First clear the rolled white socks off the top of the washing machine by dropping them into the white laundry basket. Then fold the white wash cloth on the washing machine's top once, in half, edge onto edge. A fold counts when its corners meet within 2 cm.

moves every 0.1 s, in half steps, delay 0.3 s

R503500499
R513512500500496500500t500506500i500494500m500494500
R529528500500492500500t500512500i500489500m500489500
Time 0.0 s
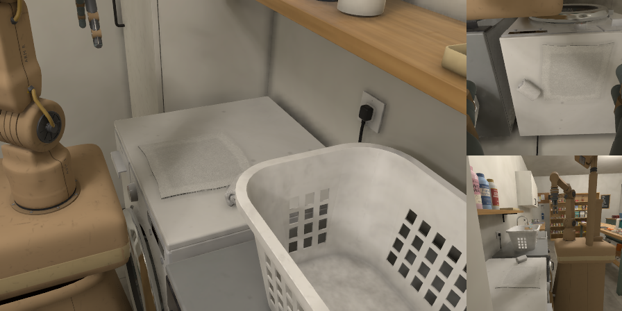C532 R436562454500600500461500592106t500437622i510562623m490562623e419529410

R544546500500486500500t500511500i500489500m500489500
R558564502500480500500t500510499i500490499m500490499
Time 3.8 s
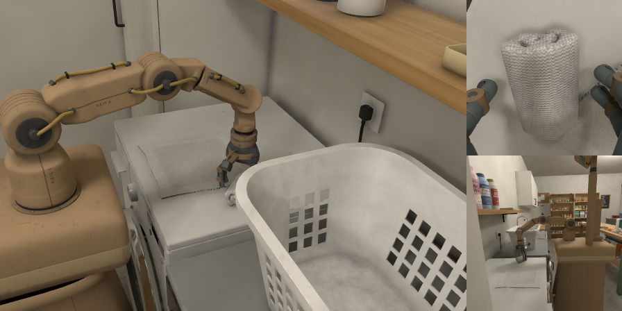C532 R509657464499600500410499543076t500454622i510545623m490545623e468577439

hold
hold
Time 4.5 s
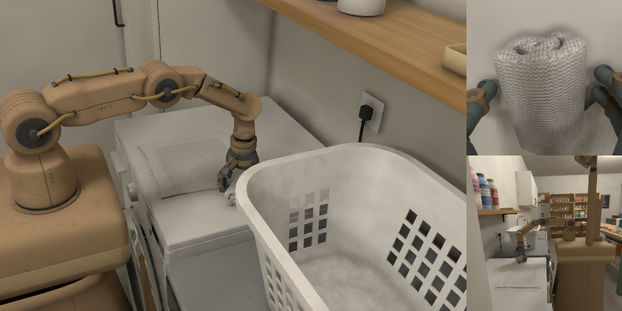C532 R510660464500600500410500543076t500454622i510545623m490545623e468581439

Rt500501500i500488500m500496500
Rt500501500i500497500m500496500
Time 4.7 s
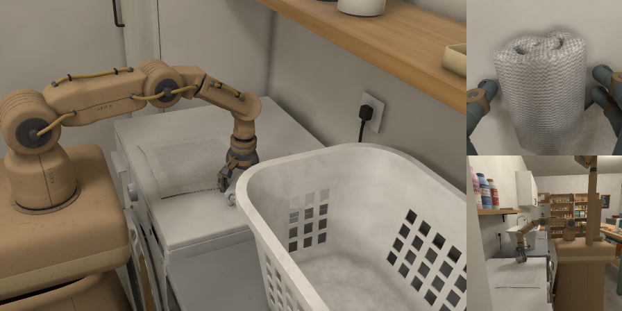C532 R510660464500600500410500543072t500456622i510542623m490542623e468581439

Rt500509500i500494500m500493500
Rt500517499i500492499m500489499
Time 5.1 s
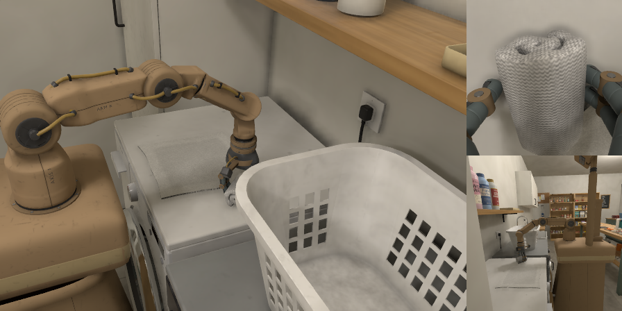C532 R510660464500600500410500543062t500458622i510534623m490536623e468581439

Ri500484498m500484498
Rt500516498m500483498
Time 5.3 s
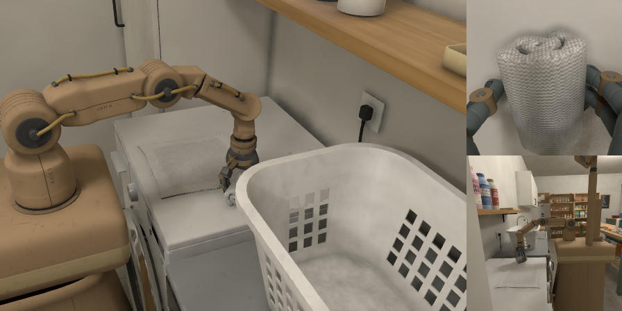C532 R510660464500600500410500543059t500461622i510534623m490535623e468581439

hold
R501496498
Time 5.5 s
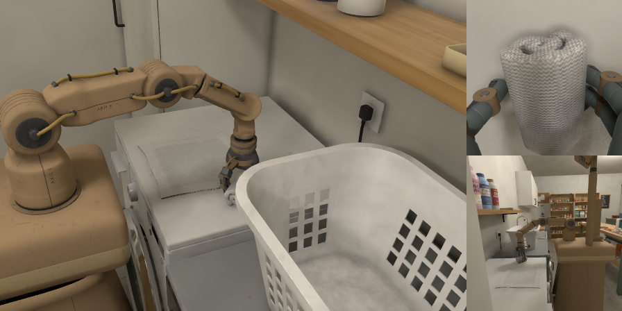C532 R510660464500600500410500543056t500464622i510534623m490534623e468581439

R502476495
R503452493
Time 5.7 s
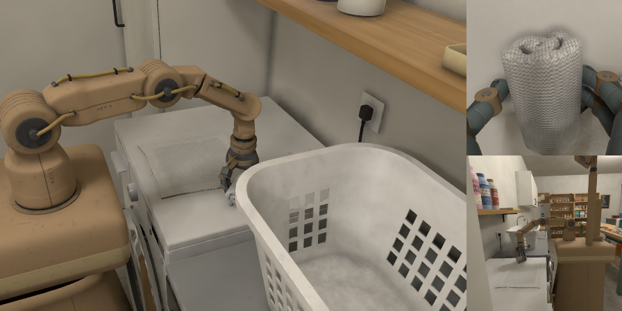C532 R510660464500600500410500543052t500465622i510531623m490532623e468581439

R505426489
R505406485500502500500t500518496i500487497m500486497
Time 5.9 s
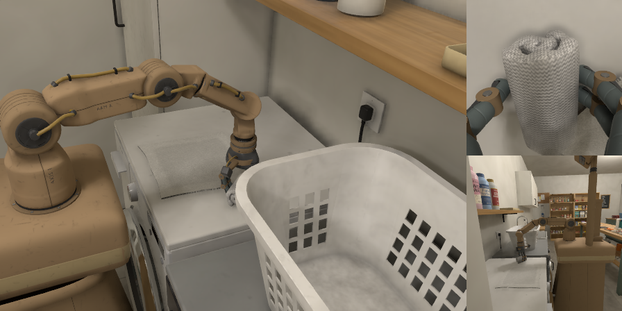C532 R510658464500600500410500543048t500466622i510529623m490530623e468579439

R506398476502508496500
R510400469502514495500
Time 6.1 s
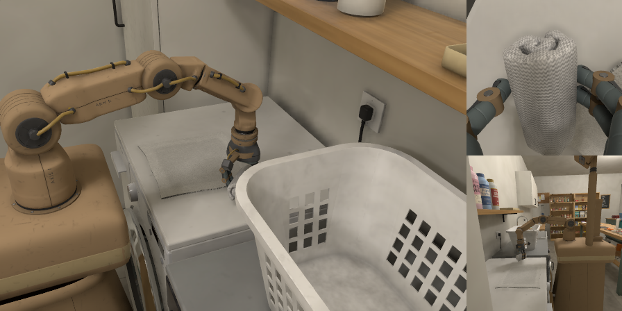C532 R510653463500600500410500543047t500467622i510528623m490529623e468576438

R513402462503518493500
R515404456505522489500i500487498m500486498
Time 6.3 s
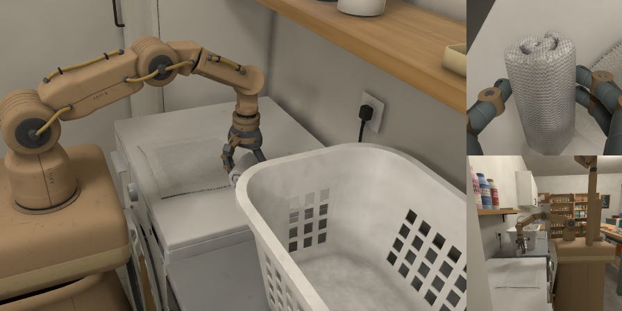C532 R511642461501600501411500545045t500468622i510527623m490528623e467569437

R514406454507524490500
R514406454507524490500
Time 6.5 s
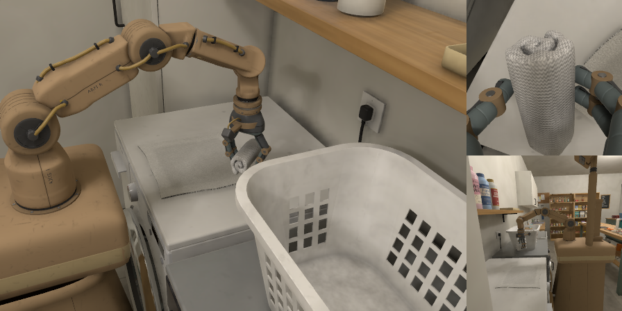C532 R512631458503600502413502550043t500469622i510526623m490528623e465561434

R516406455505524489500
R516406455505524489500t500513498i500491498m500489498
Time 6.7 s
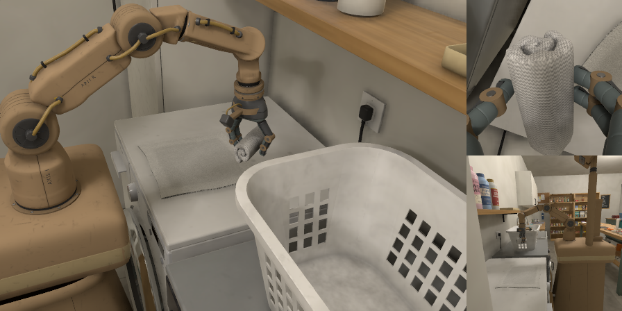C532 R513620453508600504418505558042t500469622i510525623m490527623e462554430

R518408451505524489500t500512498i500492498m500491498
R520418446505526489500t500510498i500493498m500492498
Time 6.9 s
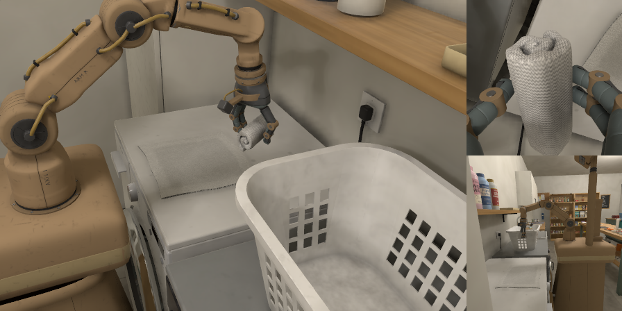C532 R515609448513599506424506565041t500470622i510525623m490526623e459548426

R526442428505526489500
R533468412502526490500t500509499i500494499m500493498
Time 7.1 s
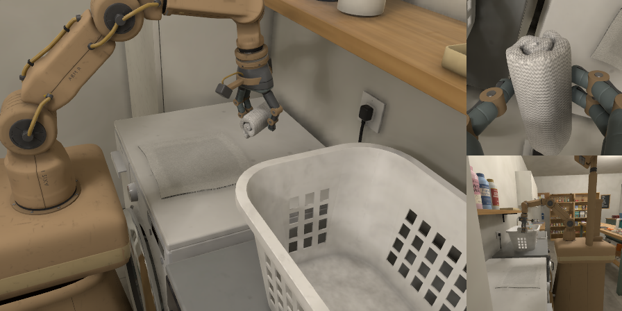C532 R517598443518598506431508572041t500470622i510524623m490525623e457545423

R538488403501526489500
R537502400500526491500t500510498m500492498
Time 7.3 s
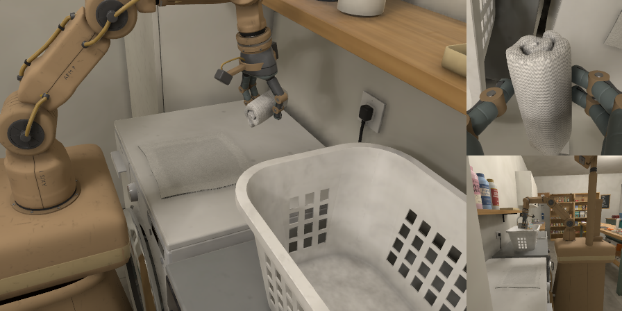C532 R519590437523597506439509579041t500469622i510525623m490526623e455543420

R536518402499526493500t500511498
R536532406498526495500t500514497i500490498m500489498
